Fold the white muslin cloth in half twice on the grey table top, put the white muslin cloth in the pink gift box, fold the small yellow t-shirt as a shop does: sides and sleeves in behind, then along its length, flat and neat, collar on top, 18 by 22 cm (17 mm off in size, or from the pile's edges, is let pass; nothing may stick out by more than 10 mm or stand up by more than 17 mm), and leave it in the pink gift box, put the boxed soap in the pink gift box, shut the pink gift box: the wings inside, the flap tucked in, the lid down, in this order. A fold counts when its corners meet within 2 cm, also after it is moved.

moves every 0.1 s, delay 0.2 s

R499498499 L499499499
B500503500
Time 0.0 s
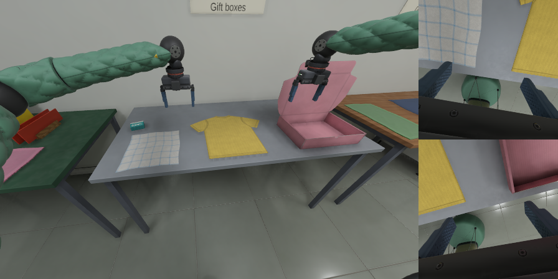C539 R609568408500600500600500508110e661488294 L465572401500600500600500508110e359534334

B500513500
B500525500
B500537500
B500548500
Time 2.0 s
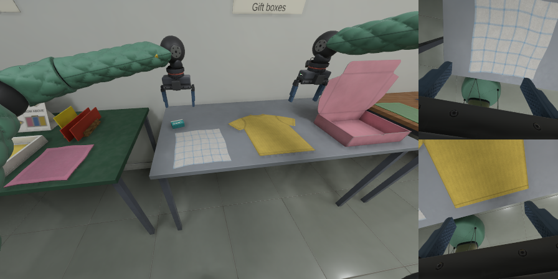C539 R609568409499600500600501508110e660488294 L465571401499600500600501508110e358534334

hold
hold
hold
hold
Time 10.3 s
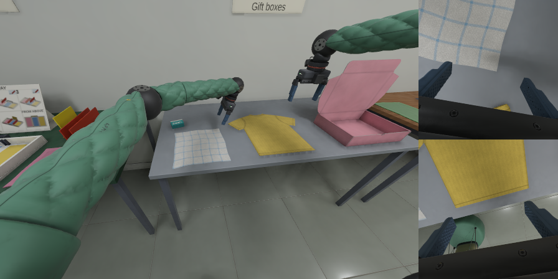C539 R608568408500600500600500508110e659487294 L516615444466594494483500599110e441550361

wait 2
R500498498
R501498498
R503497497501500500500
R506496496
R508496495501500500500
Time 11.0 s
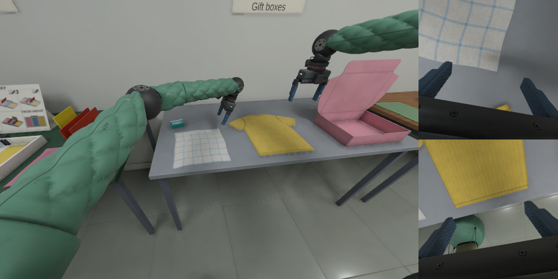C539 R608568408500600500600500508110e660487293 L516615444466594494483500599110e441550361

R509496495e500501502
R510496495501500500500e500501501
R512495494502500499500e502502499
R514496493502501499500e504504497
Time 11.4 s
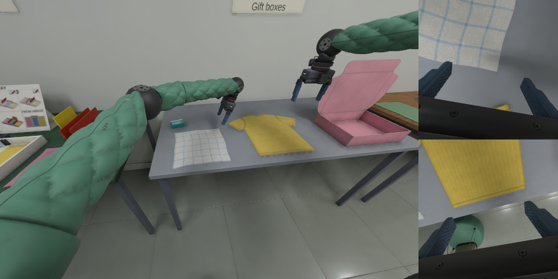C539 R612567407499600501600500508110e662488290 L516615444466594494483500599110e441550361

R515495492502501500500e505504496
R516496491502500500500e506506495
R517496491502500500500e506506494
R518496490502500500500e507507493
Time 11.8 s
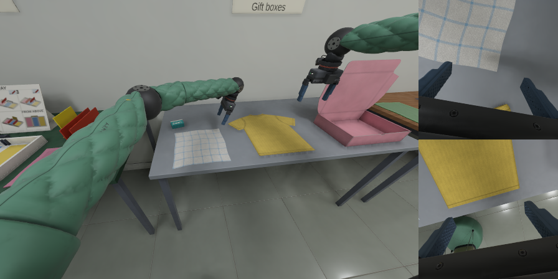C539 R618566405500600504600500507110e665489285 L516615444466594494483500599110e441550361

R518497490502500500500e508507492
R519498489503500500500e508508491
R520499488503500500500e509509490
R520499488503499501500e509510489
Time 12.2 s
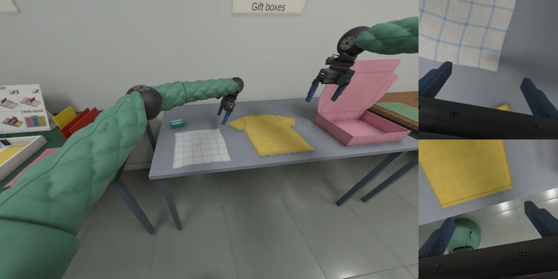C539 R625566401499600507600500508110e669491279 L516615444466594494483500599110e441550361

R519500487503499501500e509511489
R519502487503499500500e510513489
R518502487503499500500e510514490
R517503487503499501500e510515490
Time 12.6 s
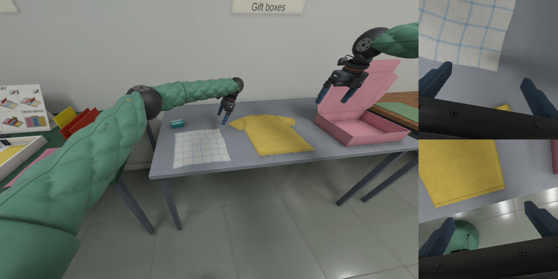C539 R634566397498599511600501508110e674496270 L516615444466594494483500599110e441550361

R515505487503499501500e510517490
R514506487503498501500e509518491
R513508488503497501500e509519491
R511509489503497502500e509520492
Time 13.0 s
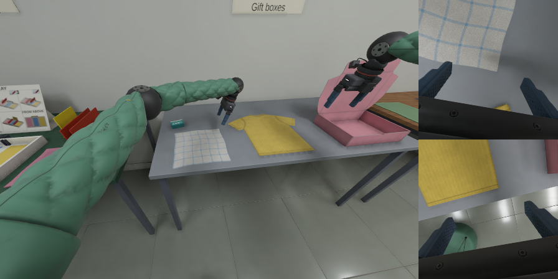C539 R641569392497599516599502510110e680503262 L516615444466594494483500599110e441550361

R508510489503497502500
R506511490503497502500
R504512491504497501500
R502513492504496501500
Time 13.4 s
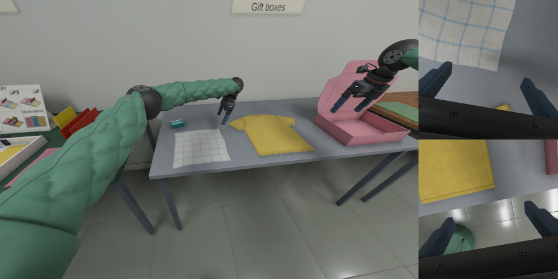C539 R646573388493598520599504514110e685512255 L516615444466594494483500599110e441550361

R499513493503496502500
R498513494503496502500e507527499
R497514495503497502500e507533502
R496514497503497501500e507537504
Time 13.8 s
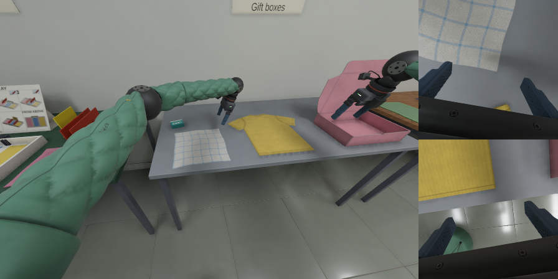C539 R647579386490596524598505520110e688522250 L516615444466594494483500599110e441550361

R494515499502497501500e507542507
R491514501502497501500e506545511
R487515502502496501500e505548513
R483516503502495502500e504549514
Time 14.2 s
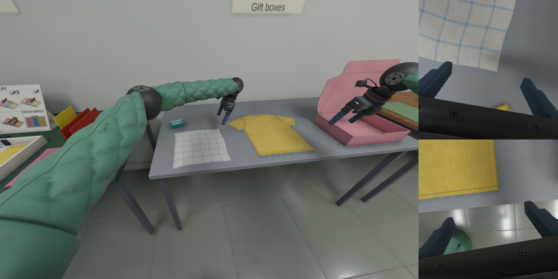C539 R646586386486595528597507524110e690532249 L516615444466594494483500599110e441550361

R477519503502493503500e503551519
R472521503501490503500
R465524503500488503500
R461524503500487503500e497546527
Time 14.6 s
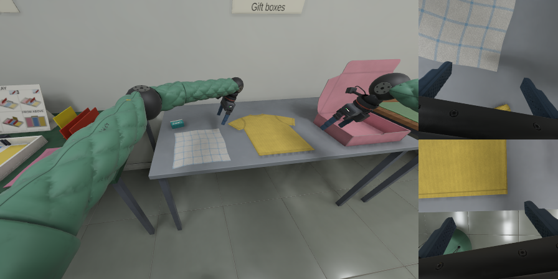C539 R638595387480594529594510533110e692549253 L516615444466594494483500599110e441550361

R457523503500486503500e494544530
R456519503501485503500e492539531
R454518503501485503500e491536531
R452515503501485503500e490531532
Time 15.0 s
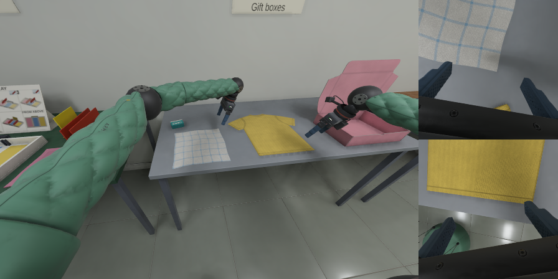C539 R622605389471593524585514551110e690564262 L516615444466594494483500599110e441550361

R451513503501484502500e488528535
R450511502501484502500e487526535
R451508501502485502500e486523534
R450507500502485501500e485517536
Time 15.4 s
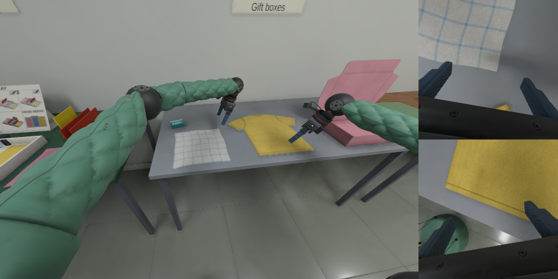C539 R602612391463591518571515569110e686573274 L516615444466594494483500599110e441550361

R453505500502485500500e485514535
R453503499502485500500e484513535
R454502498502485500500e483511535
R455500497502485500500e484507533
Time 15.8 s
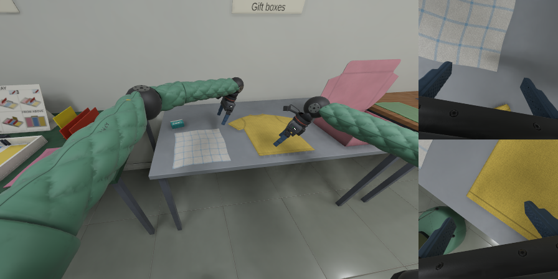C539 R585615391459591512556514581110e682577284 L516615444466594494483500599110e441550361

R457499496503486500500e483506532
R459499495503486500500e483506530
R462499494502486499500e483502530
R463498494502487499500e482500530
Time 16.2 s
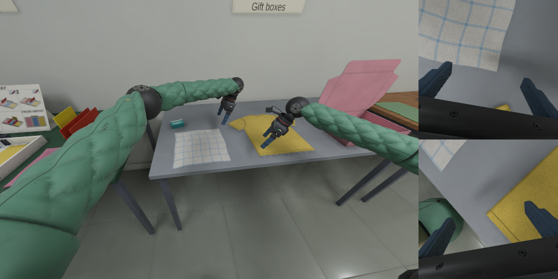C539 R564616390458590505535511593110e675579299 L516615444466594494483500599110e441549361

R466497494503488499500e482500528
R468497493503488498500e483500526
R471497493502489498500e483499525
R473497493502490498500e485495523
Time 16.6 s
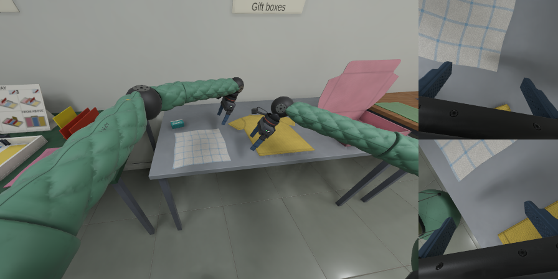C539 R550616388458591501517507598110e669578310 L516615444466594494483500599110e441550361

R475497493502490499500e485496521
R477497493502490498500e486495520
R480497494502492498500e488495517
R481497494502493498500e488496516
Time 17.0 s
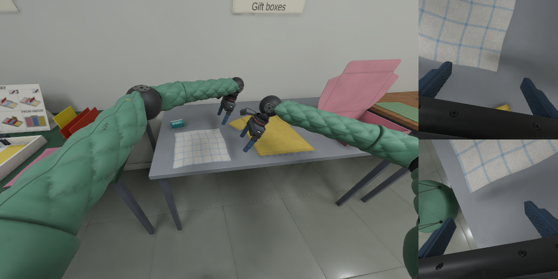C539 R540616386461592497504504600110e665576316 L517615444466594494483500599110e441550361

R484497494502493499500e488499514
R486498494501493499500e489498513
R487498495501494499500e490497512
R489498496501496499500e490497511
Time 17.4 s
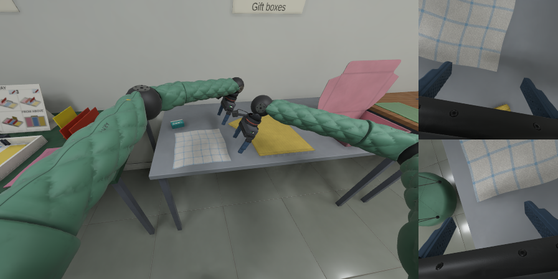C539 R533615384464593496493502600110e661574322 L517615444466594494483500599110e442550361

R491498496501497499500e493499508
R493498496501497499500e494499507
R495498497501497499500
R497498498
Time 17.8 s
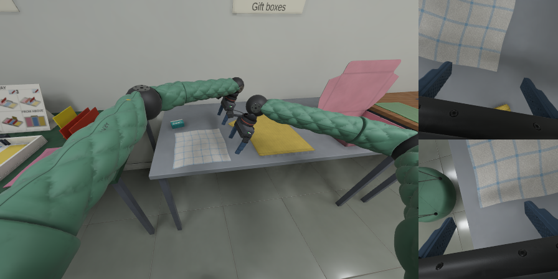C539 R528615382465594494486501599110e658571326 L517615444466594494483500599110e442550361

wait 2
R499498499
hold
R498497499
R497497498
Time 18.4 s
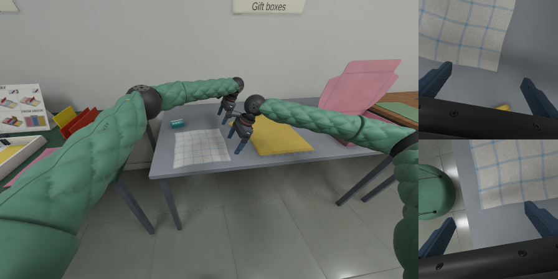C539 R527615382466594494483500599110e657570327 L517614444466594494483500599110e442549361

R498497498
hold
hold
hold
R496507499500500500485 L497506499500500500485
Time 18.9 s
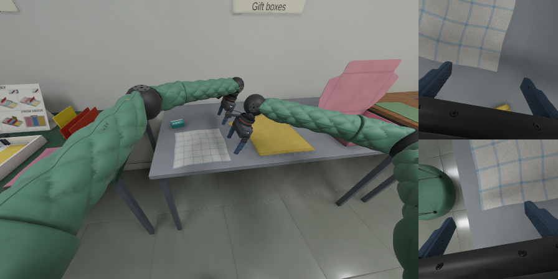C539 R527614381466594494483500599110e657570327 L517614444466594494483500599110e442549361

R494516499500500500460 L494515499500500500460e509514500
R492525500500500500462 L492525499500500500460e508517500
R491528500500500500460 L491529499500500500460
R492531498 L492531499500500500473
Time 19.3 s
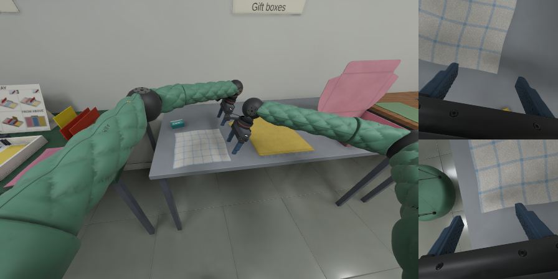C539 R525620382466594494483500599072e656573328 L515620444466594494483500599081e441552361

R494526499500500500488 L494526499501500499483
R496520499 L497520498
R497514499 L497514498500500500500
R498507498
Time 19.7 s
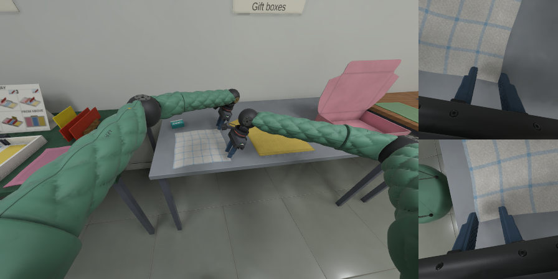C539 R522632381466594494483501599034e654579328 L513633444467594494483500599035e439559361

L499501498
hold
hold
L499499499
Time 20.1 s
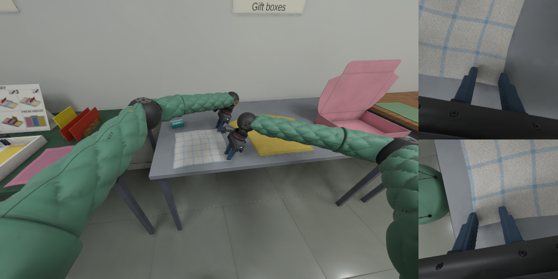C539 R522635381466594494483500599034e653580329 L512635444466594494483500599035e439560361

R500499499 L499500499
R500500499 L499501499
R499501499 L500501499
R499501499 L500501498
R499501499 L499501498
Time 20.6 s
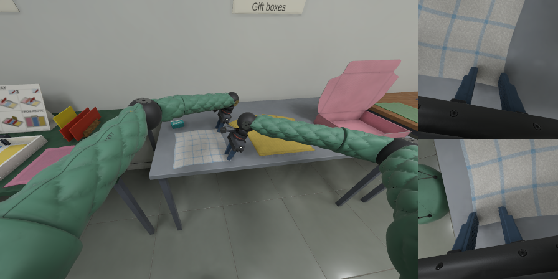C539 R522635381466594494483500599034e653580328 L512635444466594494483500599035e440561361

R499501499
R499502499 L499501499
R499502499
hold
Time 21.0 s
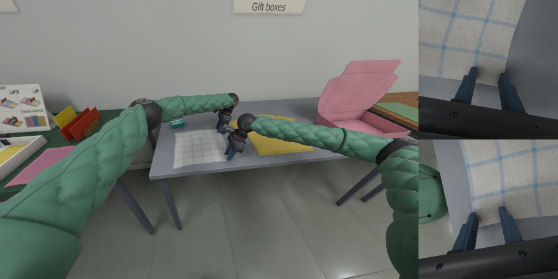C539 R522636381466594494483500599034e653581328 L512636444466594494483500599035e440561361

hold
hold
R499502500500500499496 L499501498500500500495
R499501501 L499501497
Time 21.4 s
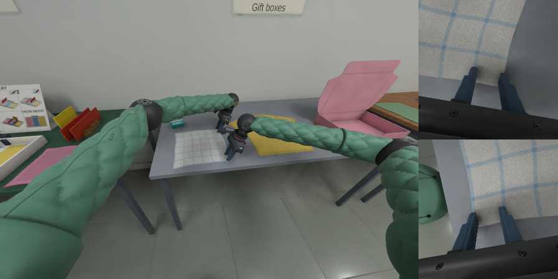C539 R522636382466594494483500599034e653581329 L513636444466594494483500599035e440561361

R499501501500500500490 L499501496500500500494
R499501501 L500501496
R499501501500500500497 L500501496500500500495
R498501501 L500501496
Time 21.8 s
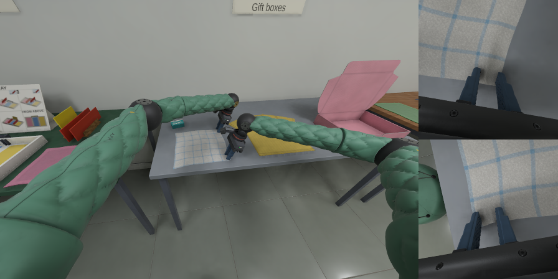C539 R522636383466594494483500599024e653581329 L513636444466594494483500599026e440561361

R498501501500500500496 L499501496500500499496
R498501501 L499501496
R499501501500500499495 L499501496500500500495
R499501501 L499501495
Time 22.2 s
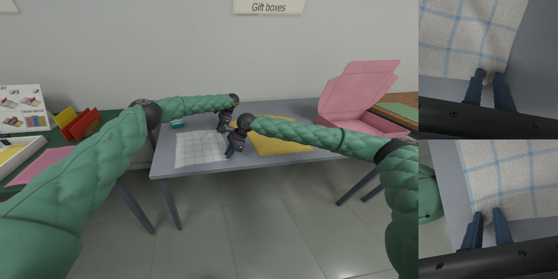C539 R522636384466594494483500599017e653581329 L513636443466594494483500599018e438561361

R498501501500500500496 L499501496500500500496
R498501501 L499501496
R499501501500500500497 L499501496500500500497
R499501501 L499501496
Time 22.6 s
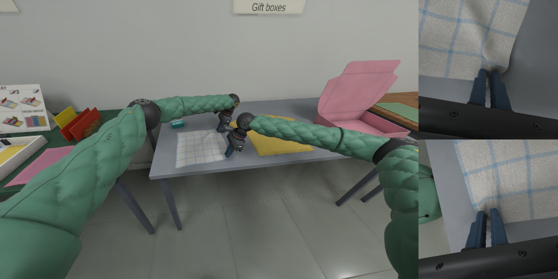C539 R522636385466594494483500599009e652581330 L513636441466594494483500599009e438561361

R498501501 L498501497
L498501497
hold
hold
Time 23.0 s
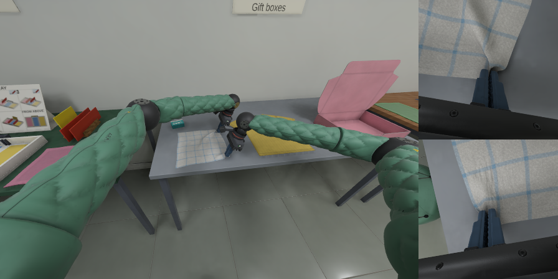C539 R522636386466594495483500599003e652581330 L513636441466594494483500599003e438561361

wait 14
L498502499
hold
L498501499
R499502499
hold
R499501498
hold
hold
hold
hold
hold
hold
hold
R499502498
hold
R499501498
hold
hold
hold
hold
hold
R499502498
hold
R499501498
hold
hold
hold
hold
hold
hold
R499502498
hold
R499501498
hold
hold
hold
hold
hold
R495496498500500497500 L495496498501500497500
R491490497500500494500 L491490497501500495500
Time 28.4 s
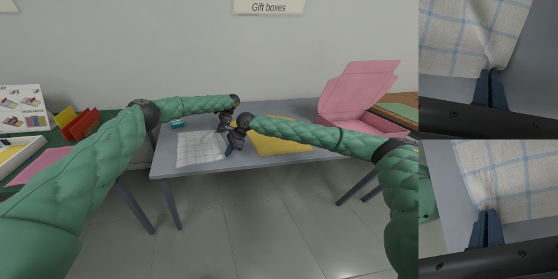C539 R522636386466594495483499599003e652581330 L513636440466594494483500599003e437561361

R486483496501500492500 L485483497501500492500
R484479495501500491500 L483478496502500491500
R483477494501500490495 L481476496502500490500
R482478495501500490500 L482477495502500490500
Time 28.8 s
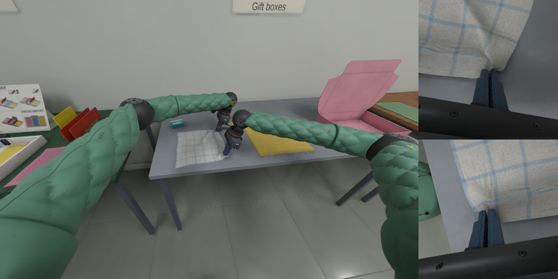C539 R519633385472596495483500599002e648579334 L511633439472596495484500599003e429560360

R482479496501500491500 L481479496502500491500
R481480496501500491500 L481480496502500491500e473498496
R481481495502500490500e470485523 L481480496501500490500
R481481495502500489500 L480479496502500489500
